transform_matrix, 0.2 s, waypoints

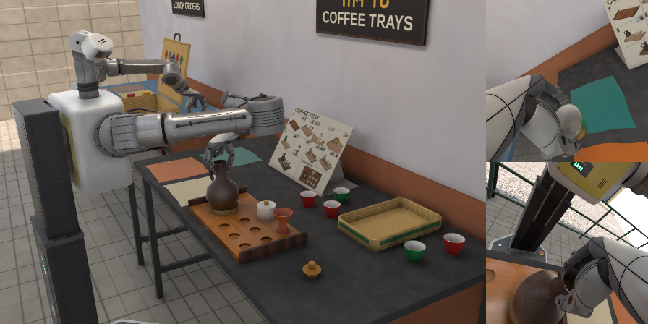R 461 -83 187, 2 4 -100, -86 52 0, 33, tips 14 24 134, 26 73 136, 7 75 136, -11 47 60. L 638 427 243, 1 0 -100, -98 -21 0, 49, tips 13 -17 134, 26 -82 135, 6 -83 135, -11 -47 60. Base. Camera -334 -1502 828, 50 79 -36, 84 -54 -4
right matrix: -0.515 -0.857 0.023 0.461 -0.856 0.516 0.045 -0.083 -0.050 0.004 -0.999 0.187; gripper: 0.033; thumb: 0.014 0.024 0.134; index: 0.026 0.073 0.136; middle: 0.007 0.075 0.136; ring: -0.011 0.047 0.060
left matrix: 0.214 -0.977 0.005 0.638 -0.977 -0.214 -0.002 0.427 0.003 -0.005 -1.000 0.243; gripper: 0.049; thumb: 0.013 -0.017 0.134; index: 0.026 -0.082 0.135; middle: 0.006 -0.083 0.135; ring: -0.011 -0.047 0.060
base: 0.000 0.000 0.000

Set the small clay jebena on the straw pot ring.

right matrix: -0.515 -0.857 0.025 0.461 -0.856 0.515 0.046 -0.083 -0.052 0.003 -0.999 0.185; gripper: 0.018; thumb: 0.013 0.049 0.126; index: 0.024 0.060 0.131; middle: 0.006 0.063 0.131
left matrix: 0.210 -0.978 0.007 0.638 -0.978 -0.210 -0.002 0.427 0.004 -0.007 -1.000 0.243; gripper: 0.035; thumb: 0.016 -0.027 0.133; index: 0.025 -0.077 0.134; middle: 0.007 -0.077 0.134
